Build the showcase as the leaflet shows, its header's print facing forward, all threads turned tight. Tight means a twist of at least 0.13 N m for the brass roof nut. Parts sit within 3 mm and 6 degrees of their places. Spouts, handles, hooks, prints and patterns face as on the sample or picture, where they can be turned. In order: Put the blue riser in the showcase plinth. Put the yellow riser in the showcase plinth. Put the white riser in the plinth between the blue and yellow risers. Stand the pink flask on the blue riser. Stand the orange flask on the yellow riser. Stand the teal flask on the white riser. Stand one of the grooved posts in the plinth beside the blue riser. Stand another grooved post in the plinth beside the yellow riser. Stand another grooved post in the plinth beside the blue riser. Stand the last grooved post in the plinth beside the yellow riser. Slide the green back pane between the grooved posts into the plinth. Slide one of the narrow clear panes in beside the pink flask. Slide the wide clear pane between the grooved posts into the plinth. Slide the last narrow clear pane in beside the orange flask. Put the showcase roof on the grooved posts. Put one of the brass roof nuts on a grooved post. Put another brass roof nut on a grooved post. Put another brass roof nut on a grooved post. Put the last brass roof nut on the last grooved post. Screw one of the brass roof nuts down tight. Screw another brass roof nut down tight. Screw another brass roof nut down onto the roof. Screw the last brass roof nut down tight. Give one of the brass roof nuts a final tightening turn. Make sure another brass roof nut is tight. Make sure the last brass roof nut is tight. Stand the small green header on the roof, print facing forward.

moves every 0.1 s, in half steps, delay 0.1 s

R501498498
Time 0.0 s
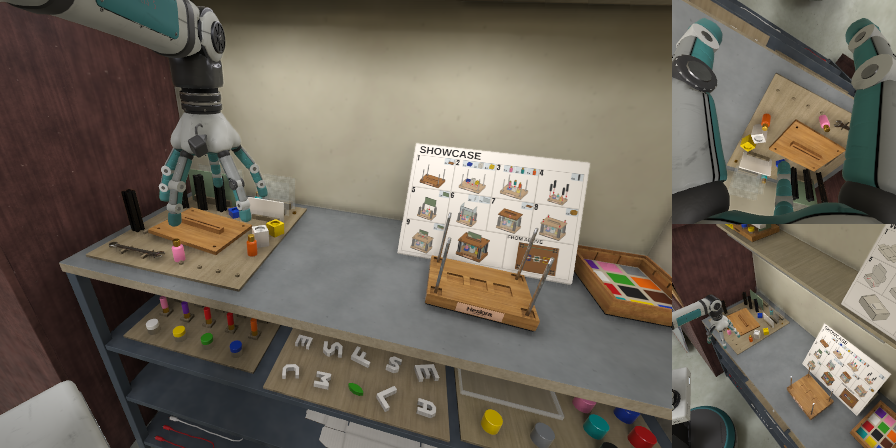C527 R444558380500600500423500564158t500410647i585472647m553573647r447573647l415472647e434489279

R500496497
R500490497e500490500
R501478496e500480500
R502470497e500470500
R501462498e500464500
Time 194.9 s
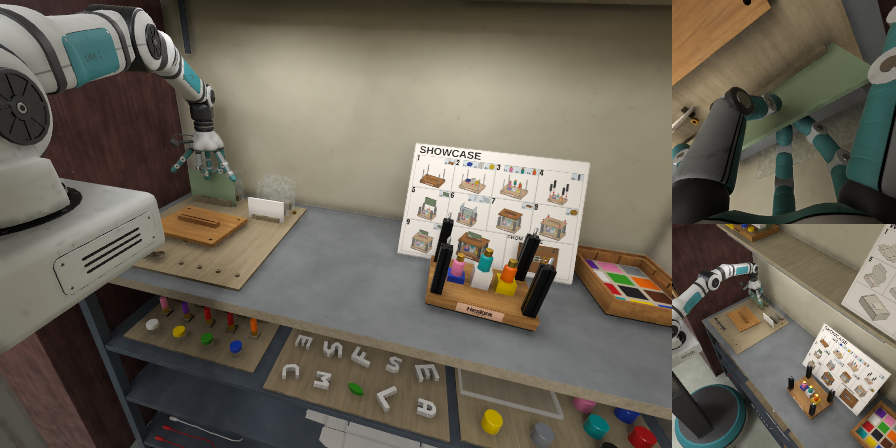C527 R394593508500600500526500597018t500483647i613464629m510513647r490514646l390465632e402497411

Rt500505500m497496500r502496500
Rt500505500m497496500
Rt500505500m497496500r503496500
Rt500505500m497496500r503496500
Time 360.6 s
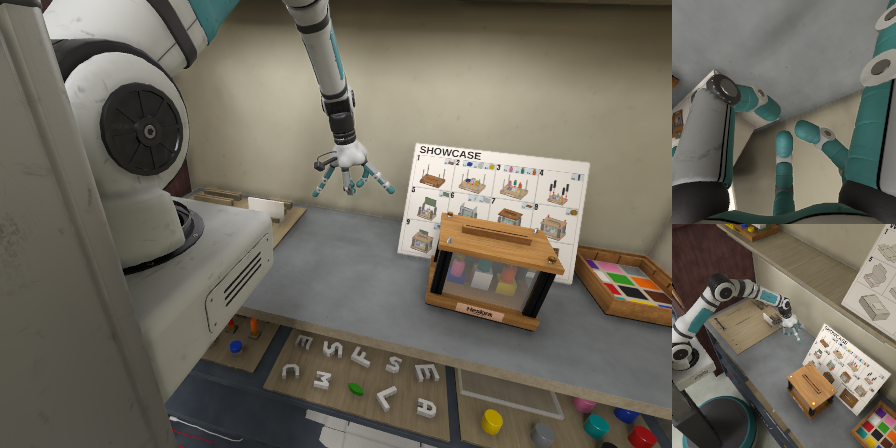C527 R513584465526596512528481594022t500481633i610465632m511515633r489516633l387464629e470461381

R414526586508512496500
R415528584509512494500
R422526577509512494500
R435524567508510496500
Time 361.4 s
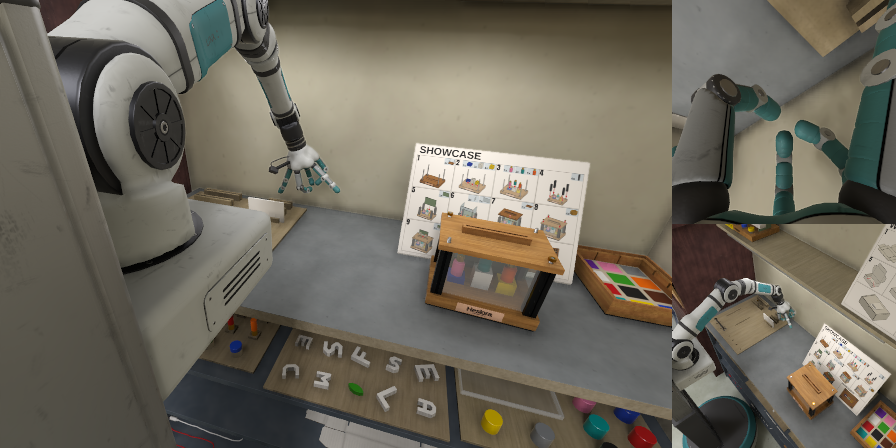C527 R483595495534593516540470587022t500481633i610465632m511515633r489516633l387464629e454484397

R502498497500500500500
hold
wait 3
R502498497
R505498496
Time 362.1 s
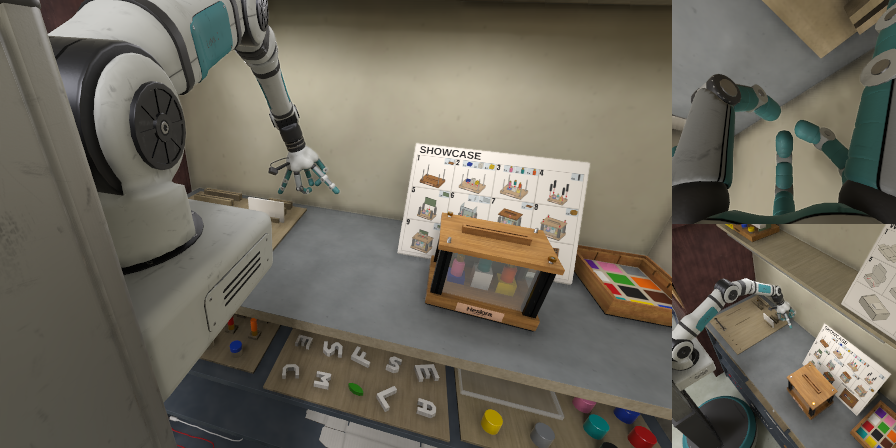C527 R483596495534593517540470587022t500481633i610465632m511515633r489516633l387464629e454484397

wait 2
R502498497
hold
R502500497
R500514497
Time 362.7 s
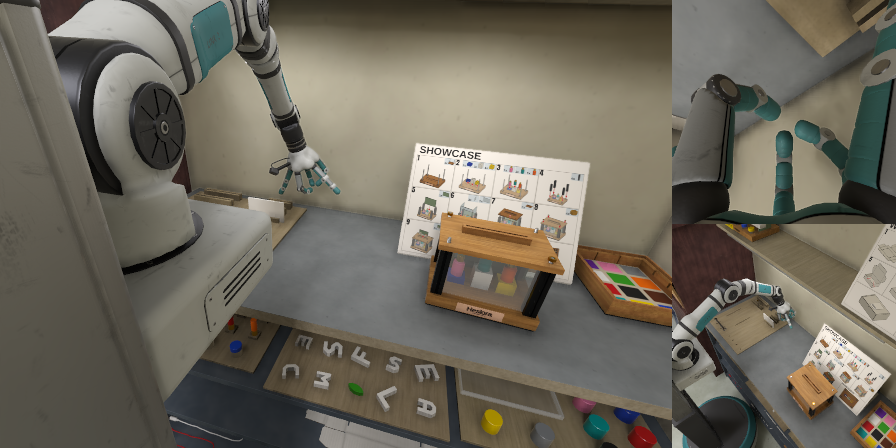C527 R483596495534593517540470587022t500481633i610465632m511515633r489516633l387464629e454484397

R500530497
R500548497
R501554496
R501544496
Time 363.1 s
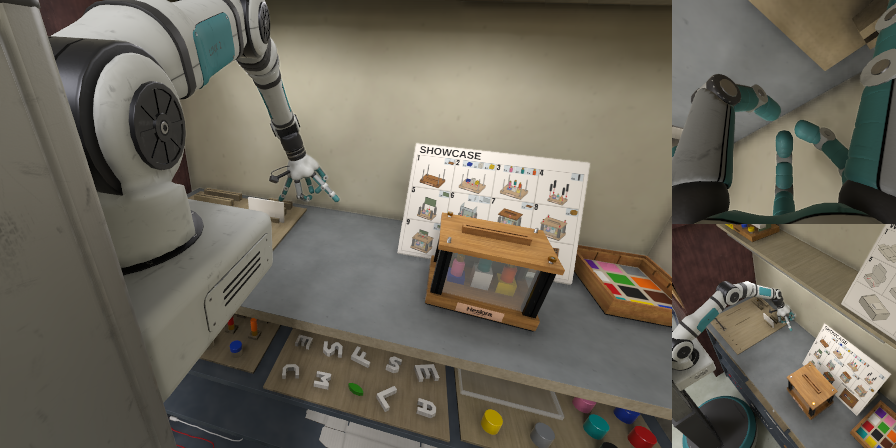C527 R483604495533593516540470587022t500481633i610465632m511515633r489516633l387464629e454488399

R501528496
R501518498
R501514498
Ri505498495
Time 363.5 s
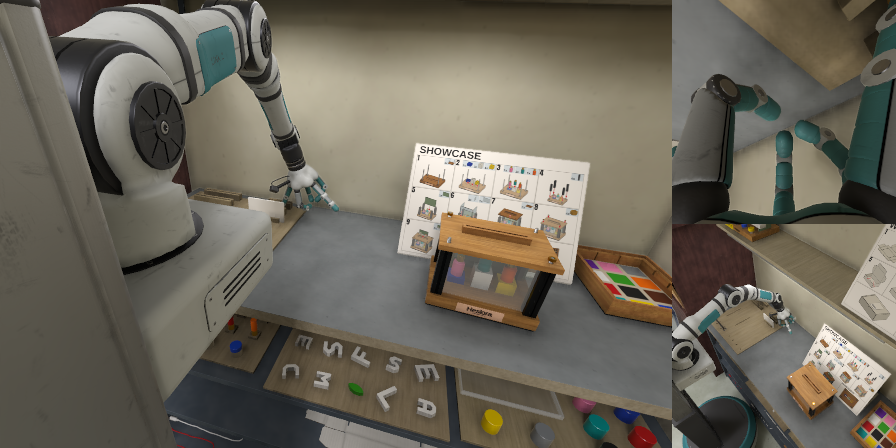C527 R483610495533593517540470587022t500481633i610465631m511515633r489516633l387464629e454494400

R503504495
R506502495i504498496
R509500494i502498498
R516500492i502498498
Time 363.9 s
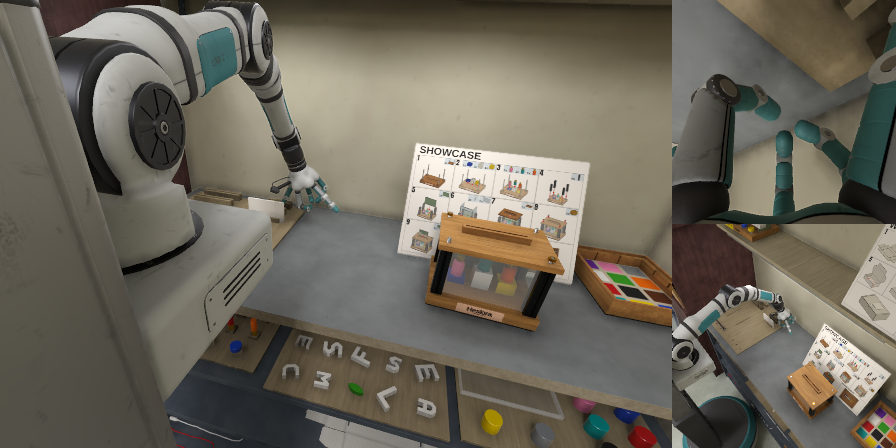C527 R484611495533593517540470587022t500481633i615463627m511515633r489516633l387464629e455494400

R524498490i500499500
R531498488501500498500i498500501
R534498487i498500502
R531498481i495501504
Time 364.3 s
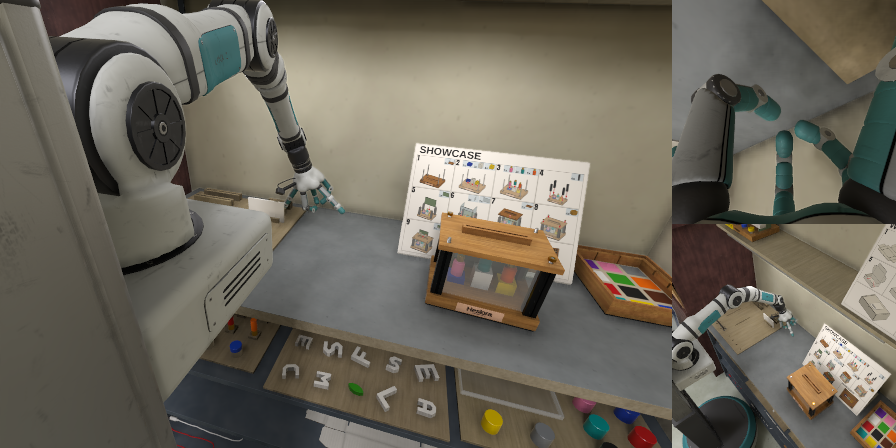C527 R489611493533593517540470587022t500481633i616462625m511515633r489516633l387464629e457493400

R523498472i496501503
R512498467i494501505
R505498462i498500502
R501500461
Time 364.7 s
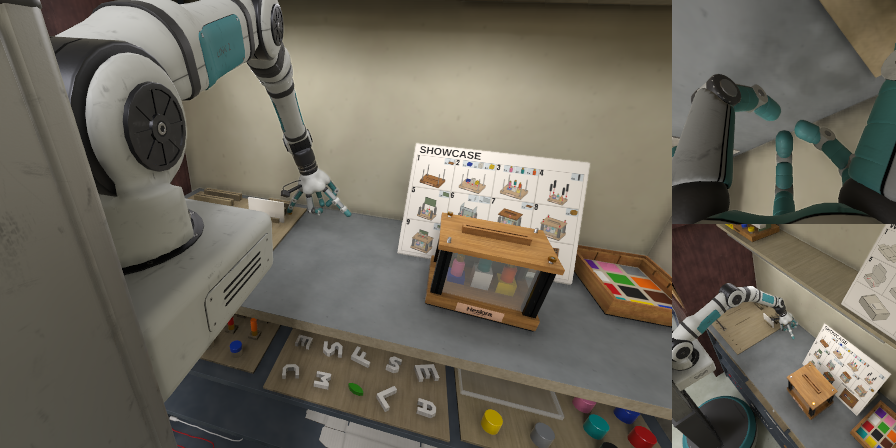C527 R493611487533593517540469586022t500481633i613463628m511515633r489516633l387464629e460489398

R499500460i498500502
R499500460i495501504
R501500461
R502500460i495500504
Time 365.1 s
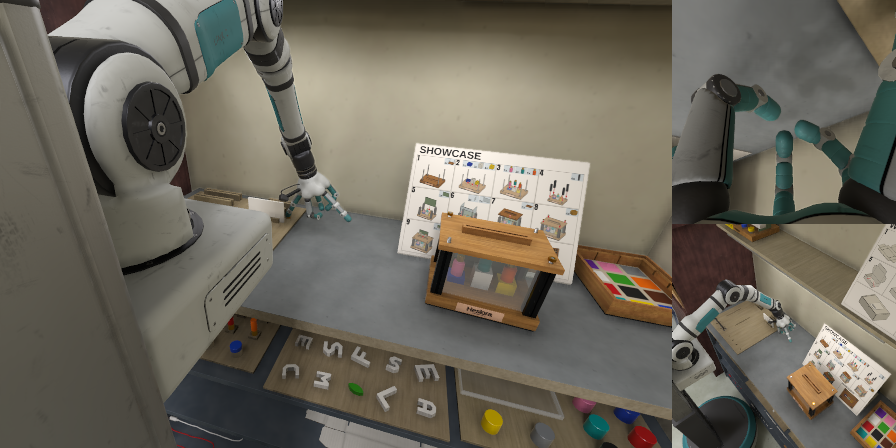C527 R492611479533593518540469586022t500481633i613464628m511515633r489516633l387464629e460482396

R500500458i498499502
R498500462
R495500462i497499503
R495500462
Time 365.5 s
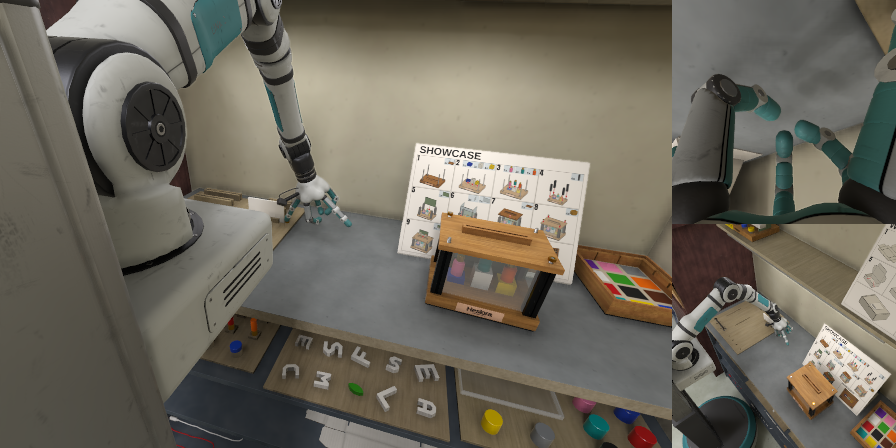C527 R492611471533593518540469586022t500481633i613464629m511515633r489516633l387464629e460477394

R492500463
R491500461i497499502
R491500461i497499502
R491500461
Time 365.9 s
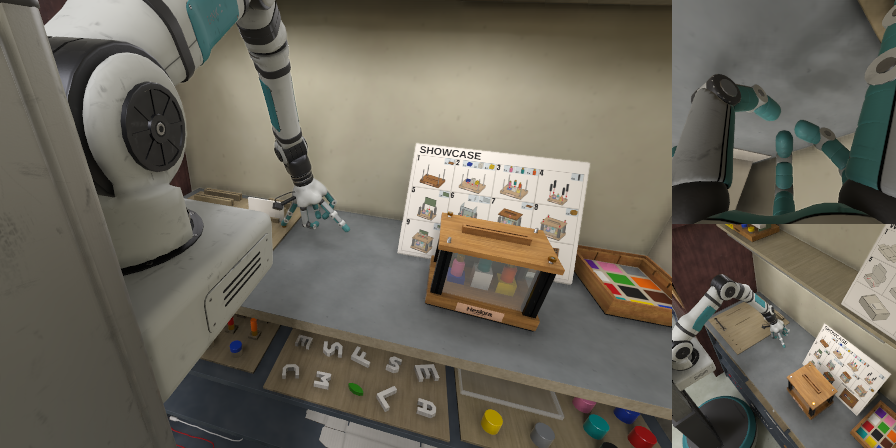C527 R490611463533593518540469586022t500481633i611464631m511515633r489516633l387464629e460472391

R491502464i499498500
R493502468i500497499
R495502472i501497498
R497502480i502497497
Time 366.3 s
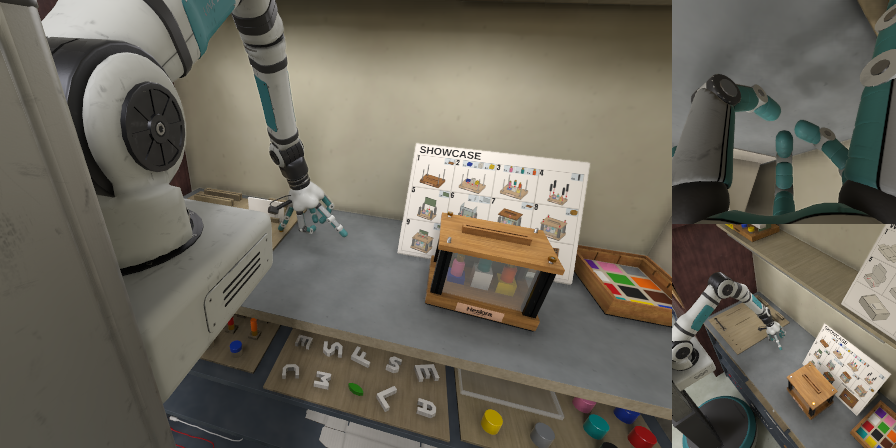C527 R489611456532593518541470586022t500481633i610465632m511515633r489516633l387464629e459468389

R498502489
Ri503497497
Ri503497496
Ri503498496
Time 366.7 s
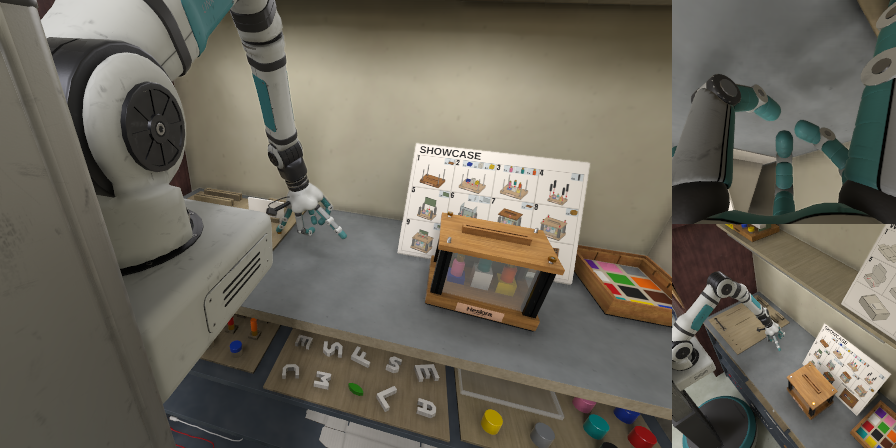C527 R488611454532593518540470586022t500481633i611463631m511515633r489516633l387464629e459467388

Ri503498496
Ri502499497
R501498498i502499496
R501488498i502499496
R496476499497498498500i503499495
R476472503491486506500i504499495
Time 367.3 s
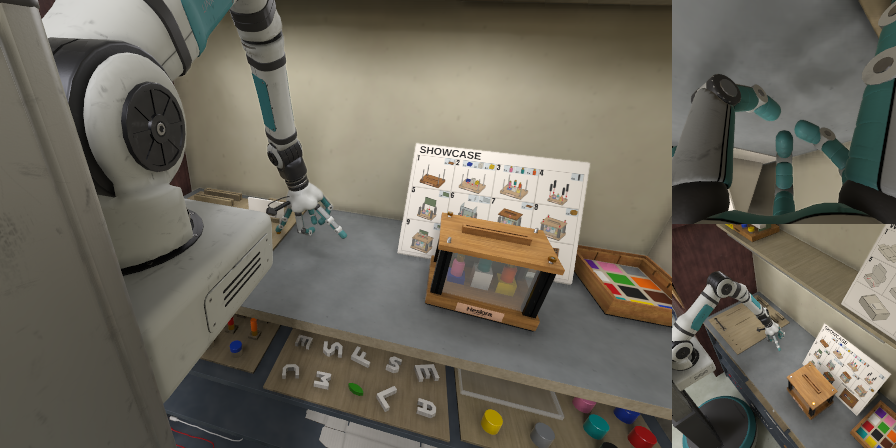C527 R488610454533593517540470586022t500481633i611463630m511515633r489516633l387464629e459466388

R454476506483476513500i504500496
R441484510480470518500i504500497
R435492515479466522500
R434496517481464523500i502500498
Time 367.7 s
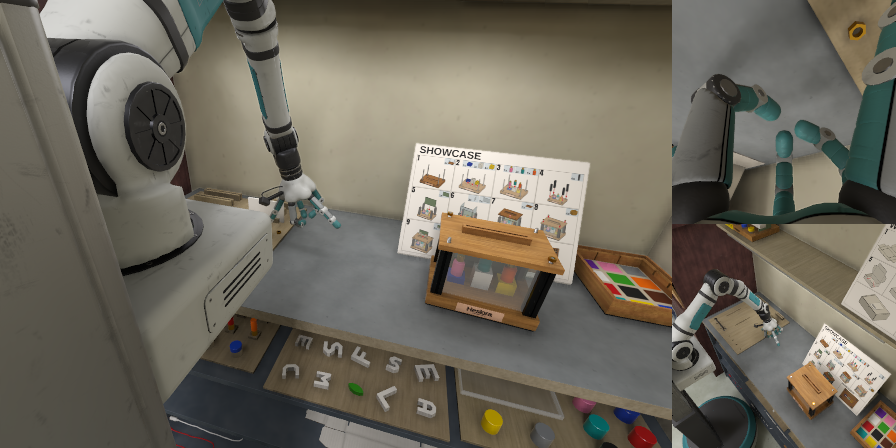C527 R481606455526596512531480593022t500481633i611463630m511515633r489516633l387464629e456464387

R432502515483462524500
R432508513486464527500i499500501
R454514509490476520500
R482520502496488509500
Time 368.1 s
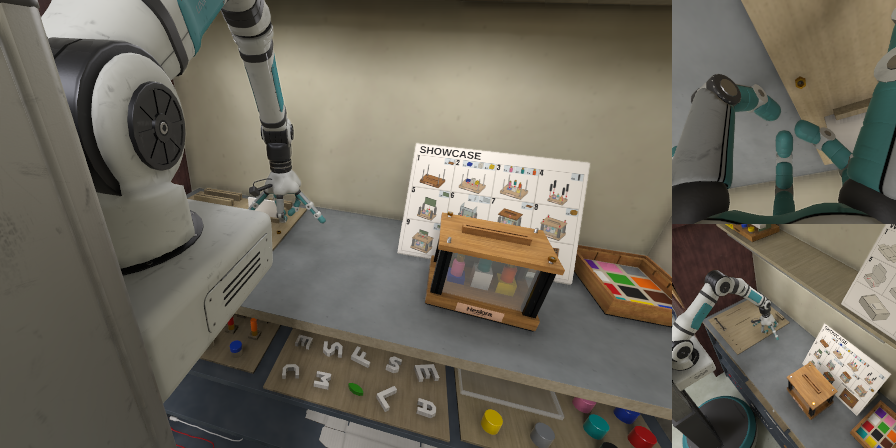C527 R463607459504600502503498600022t500481633i613463628m511515633r489516633l387464629e454468390

R497514498
R501504498
hold
hold
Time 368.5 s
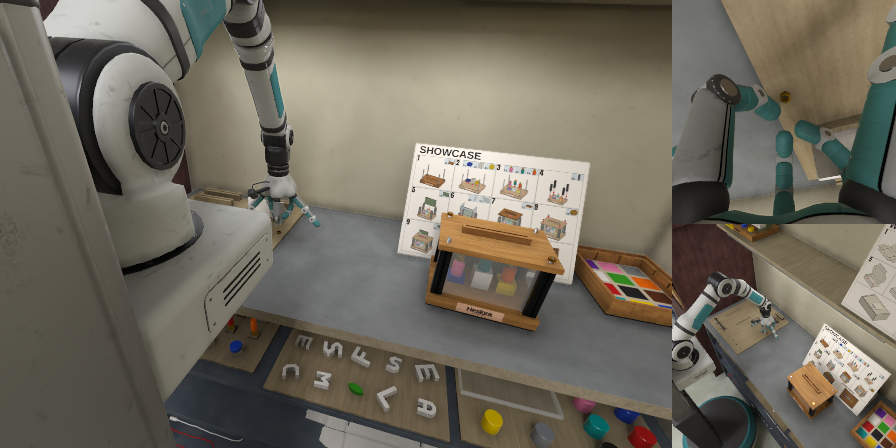C527 R460610459500600500498500600022t500481633i613463629m511515633r489516633l387464629e454471391

R502508497500502500500
R501518496500504500500
R496532495500506500500
R496538495500506500500
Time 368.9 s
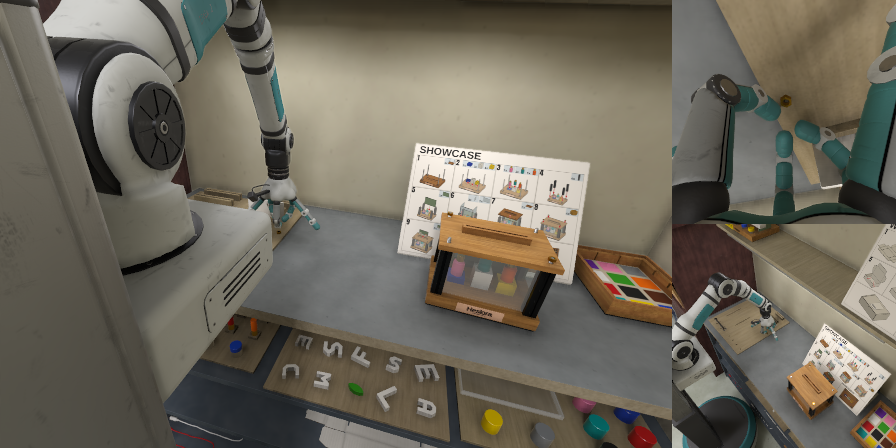C527 R460613459500600500500500600022t500481633i613463629m511515633r489516633l387464629e454472392

R498532496
R500522497
R502516497
R502512497
